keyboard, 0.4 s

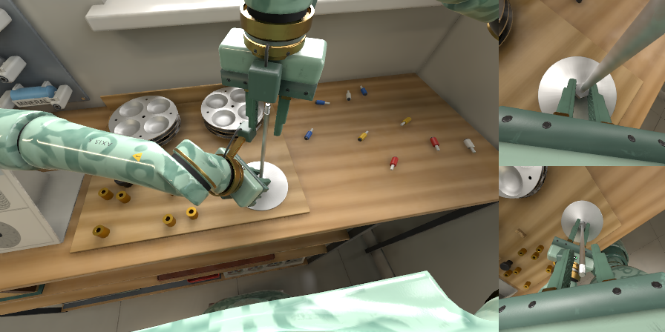R 26 228 229, 0 100 0, 96 0 -27, 30. L 26 399 228, 51 76 40, 61 0 -79, 19. Base. Camera 439, 0 84 55, 100 0 0

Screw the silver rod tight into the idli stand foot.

L> f1 e15 x19
